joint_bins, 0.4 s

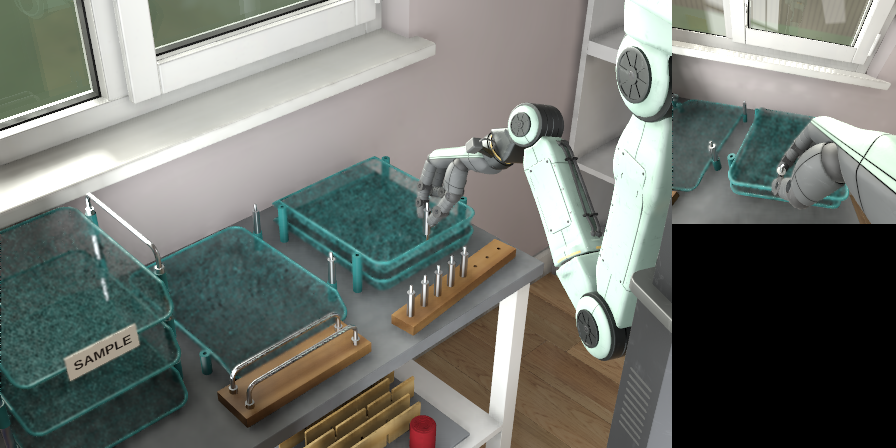R joints 1 -3 130 27 -92 7, 492 131 147, -8 42 -90, 98 18 -1, 0, tips 20 43 148, 22 71 150, 9 53 77, -13 50 69. Torso joints 593. Base. Camera -743 680 1032, 79 -24 -56, -31 -95 -3

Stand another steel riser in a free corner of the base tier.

72 143 111 96 146 167 0 128 128 128 128 128 128 128 128 128 127 129 127 128 128 128 128
